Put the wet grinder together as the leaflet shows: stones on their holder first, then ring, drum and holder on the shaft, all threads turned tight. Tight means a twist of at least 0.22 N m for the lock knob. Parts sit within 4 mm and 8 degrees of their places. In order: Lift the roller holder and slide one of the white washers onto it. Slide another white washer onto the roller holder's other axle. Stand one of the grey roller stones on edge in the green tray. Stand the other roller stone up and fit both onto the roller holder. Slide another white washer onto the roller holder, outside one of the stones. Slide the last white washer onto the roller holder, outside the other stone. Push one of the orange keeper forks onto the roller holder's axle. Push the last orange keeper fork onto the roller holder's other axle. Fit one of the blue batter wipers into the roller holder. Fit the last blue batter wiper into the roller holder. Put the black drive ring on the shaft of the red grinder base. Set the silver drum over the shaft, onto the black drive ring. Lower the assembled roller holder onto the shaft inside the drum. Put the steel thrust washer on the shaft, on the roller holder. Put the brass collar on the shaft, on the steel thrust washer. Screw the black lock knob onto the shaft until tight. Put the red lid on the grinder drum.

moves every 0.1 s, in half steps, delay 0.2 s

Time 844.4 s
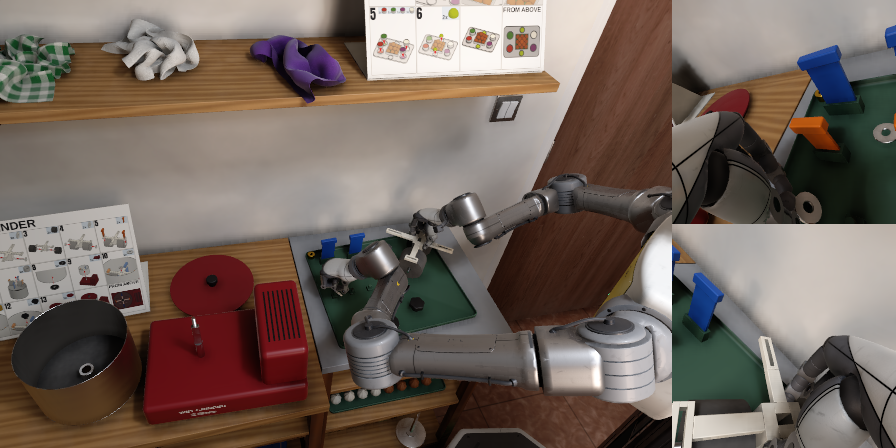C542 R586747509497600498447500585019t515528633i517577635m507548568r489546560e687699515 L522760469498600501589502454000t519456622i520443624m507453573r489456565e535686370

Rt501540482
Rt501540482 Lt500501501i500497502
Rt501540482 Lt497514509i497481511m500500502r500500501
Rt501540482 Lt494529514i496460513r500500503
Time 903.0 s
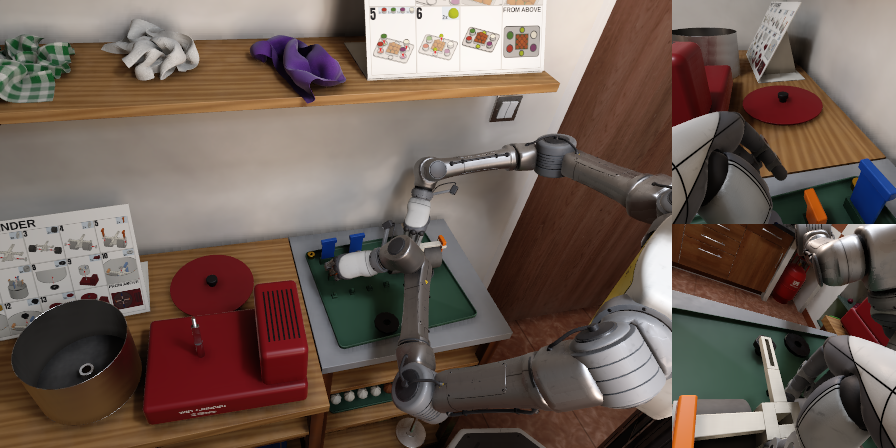C542 R582748503504600497465498406018t515528633i517577635m507548568r489546560e668672521 L525745477482581556595500531031t513482634i516416636m507453580r489456571e566724371

Rt505541482
Rt505540482
Rt505540482
Rt505540482 L500498498
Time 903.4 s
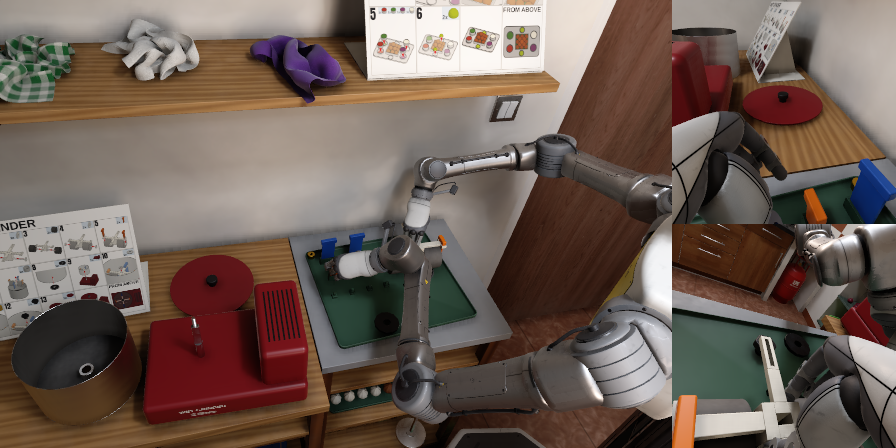C542 R582748503504600497465498406018t515528633i517577635m507548568r489546560e668672521 L525745477482581556595500531031t513482634i516416636m507453580r489456571e566724371

Rt505540482 L500500500
Rt505540482 L499504506
Rt505540482 L497508514
Rt505541482 L495512519
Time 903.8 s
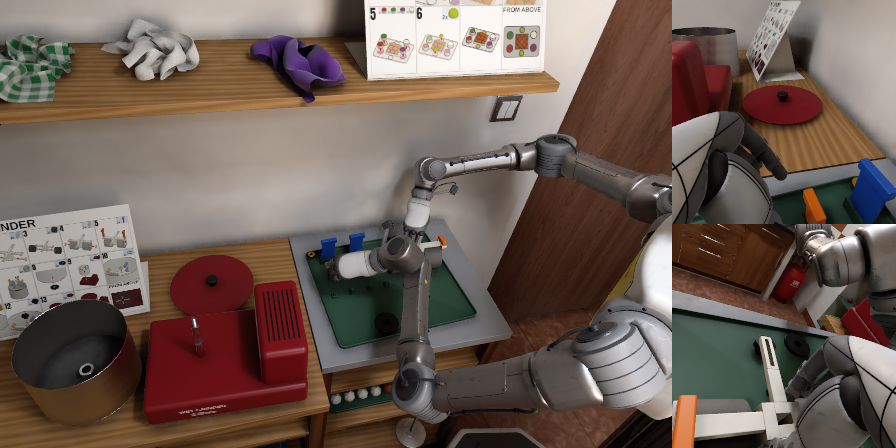C542 R582748503504600497465498406018t515528633i517577635m507548568r489546560e668672521 L524746478482581556595500531031t513482634i516416636m507453580r489456571e566724372

Rt505540482 L493516521
Rt505540482 L493514521502500500500t500499500i500502500
Rt505540482 L494510515t501495500i500505500
Rt505540482 L498506510i500505500
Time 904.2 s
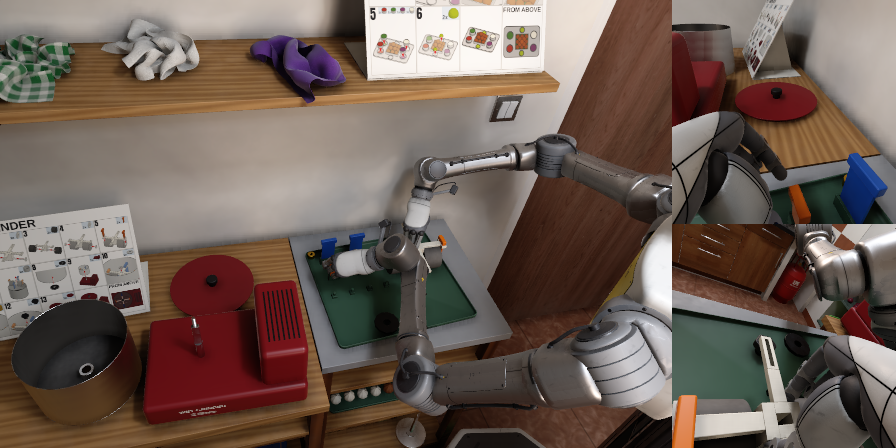C542 R582748503504600497465498406018t515528633i517577635m507548568r489546560e668672521 L522750484482581556595500531030t513482634i516417636m507453580r489456571e567723376

Rt505540482 Li500505500
Rt505540482 Lt501496500i500505500
Rt505540482 Li500505500
Rt505540482 Lt501496500i500506500
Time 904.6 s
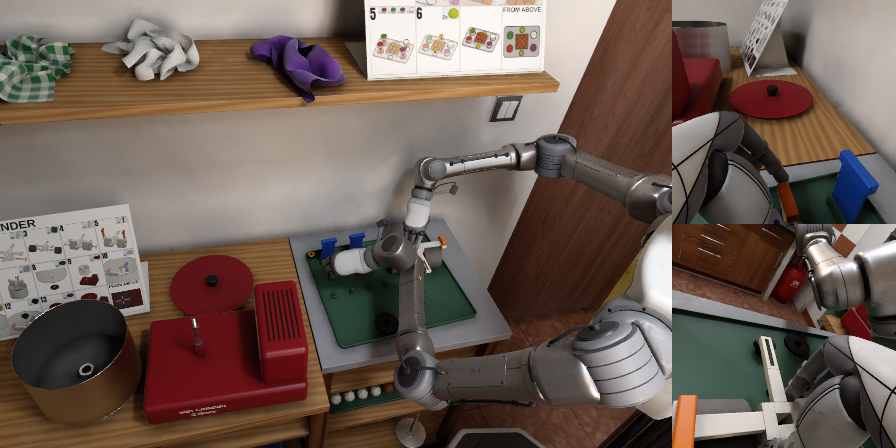C542 R582748503504600497465498406018t515528633i517577635m507548568r489546560e668672521 L522751485482581556595500531022t514476634i517423636m507453580r489456571e567723377

Rt505540482 Lt501496500i500506500
Rt505540482 Lt500497499i500504499
Rt505540482 Lt501489498i501511497m500500498r500500498
Rt505540482 Lt501482495i502518494m500500496r500500497
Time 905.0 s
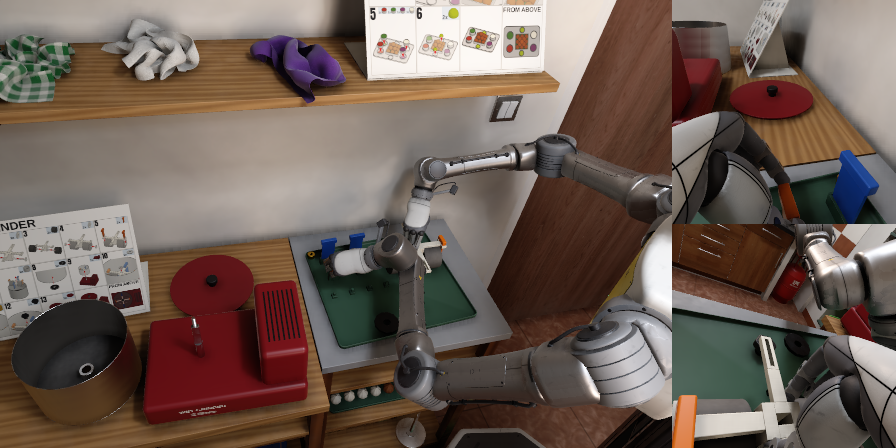C542 R582748503504600496465498406018t515528633i517577635m507548568r489546560e668672521 L522751485482581556595500531019t514475634i516426636m507453580r489456571e567723377

Rt505540482 Lt502480495i503519494r500500497
Rt505540482 Lt502479494i503519494m500500497r500500497
Rt505540482 Lt502479495m500500497r500500497
Rt505540482 Lt501480495m500500497r500500497
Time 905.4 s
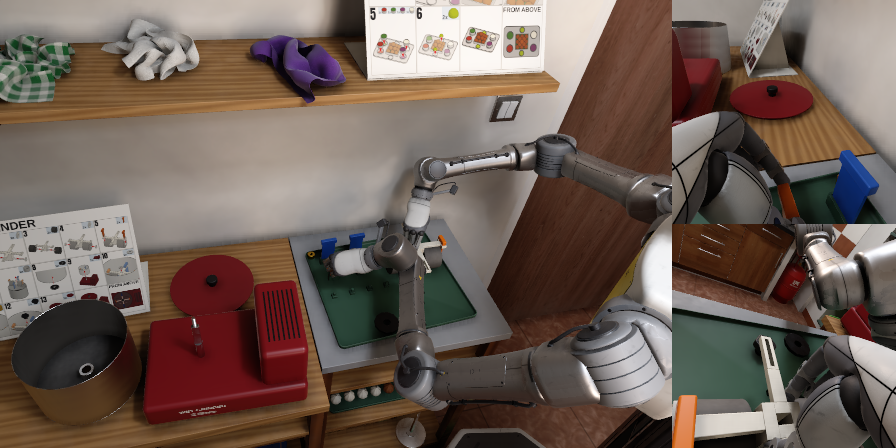C542 R582748503504600496465498406018t515528633i517577635m507548568r489546560e668672521 L522751485482581556595500531017t515474634i517427635m507453576r489456568e567723377

Rt505540482 L501490496t501480495m500500497r500499497e492492506
Rt505540482 L501482496t501479495m500500497r500499497e490490506
Rt505540482 L502468499500504500500t501479495m500500497r500499497e487488503
Rt505540482 L506456500500512500500t501479495m500500497r500499497
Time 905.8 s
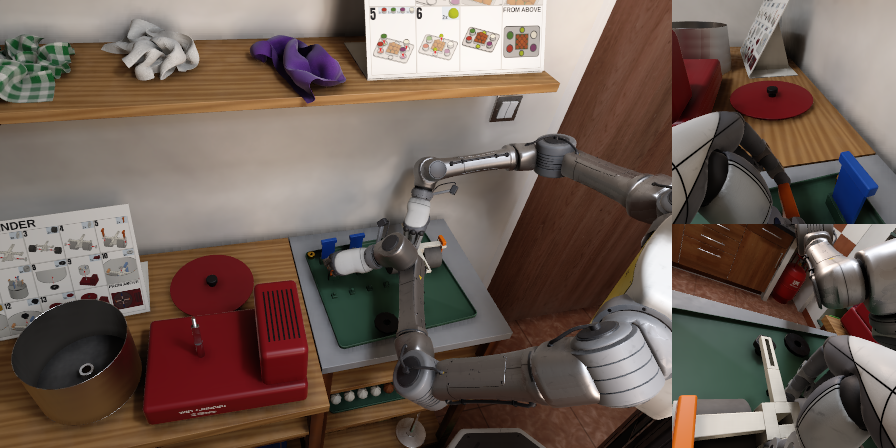C542 R582748503504600496465498406018t515528633i517577635m507548568r489546560e668672521 L522748485482581556595500531017t515474634i517427635m507453572r489455563e566722377

Rt505540482 L514448502500526500500t501480494m500499497
Rt505540482 L520448503498540500500t501480494r500499498
Rt505540482 L528448505498548500500t501480494r500499499
Rt505540482 L537450509498554500500t501480495m500499499e454470470
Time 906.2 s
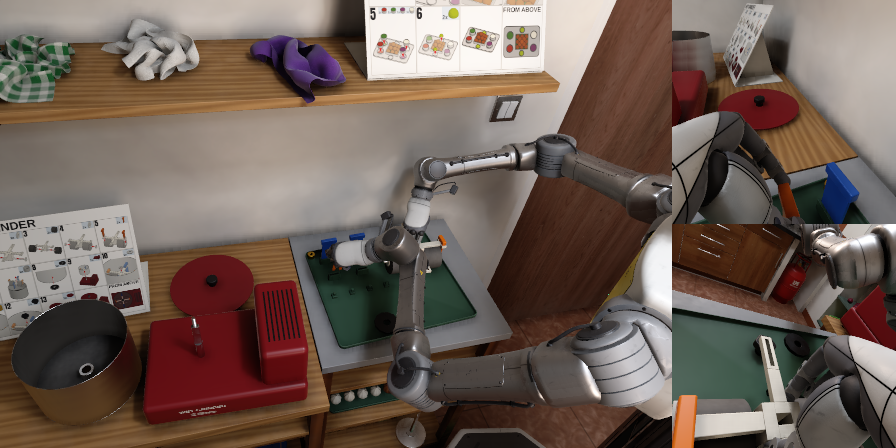C542 R582748503504600496465498406018t515528633i517577635m507548568r489546560e668672521 L526738486494581558600501509018t515474634i517427635m507452568r489454560e561719374

Rt505541482e488498497 L542454513498558500500t501480495e451462473
Rt505540482 L544456513500558498500t501480495e454460478
Rt505540482 L548460514500558498500t501480495e456458485
Rt505540482 L550466515498556500500t501480495e459454492
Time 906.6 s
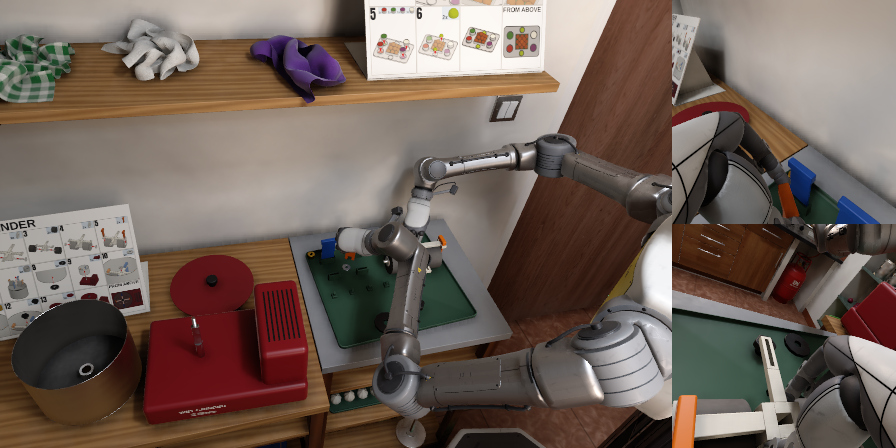C542 R582748503504600497465498406018t515528633i517577635m507548568r489546560e668671521 L536729489518582554595500468018t515474634i517427635m507451568r489454560e552713368

Rt505540482 L550470515498556500500t501480495
Rt505541482 L547474516498556500500t501479495
Rt505540482 L547480516500556500500t501479495
Rt505540482 L547486516500556498500t501479495
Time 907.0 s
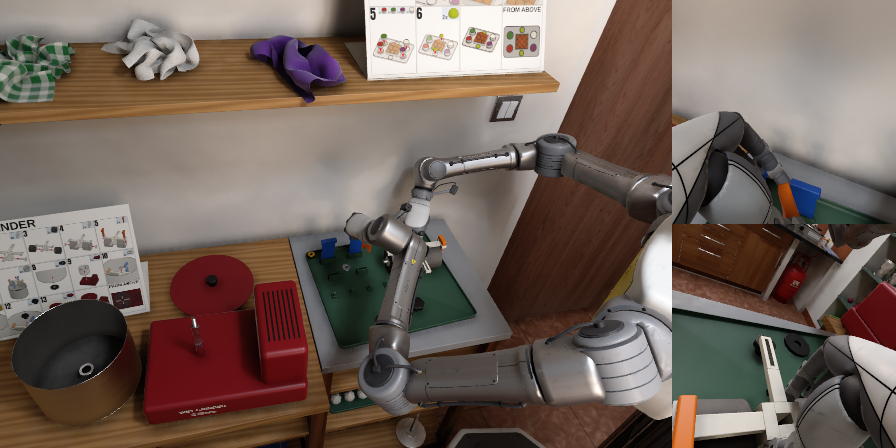C542 R582748503504600497465498406018t515528633i517577635m507548568r489546560e668671521 L545725493535583543578500437018t515474634i517427635m507451568r489454560e544703367

Rt505540482 L546492516499554498500t501480495
Rt505540482 L542496515498550500500t501480494
Rt505541482 L536502511500546500500t501479494
Rt505541482 L531508510500540500500t501479494
